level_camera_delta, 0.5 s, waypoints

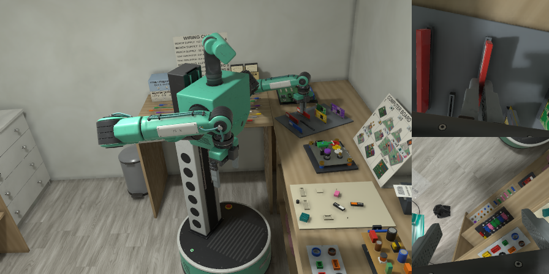R -9 726 962, 0 100 0, 56 0 83, 110. L 486 1034 1939, 0 100 0, 93 0 35, 6. Base. Camera 1085, -6 51 86, 99 11 0

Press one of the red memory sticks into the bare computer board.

R500500500 L561471663500530500494 B500500500
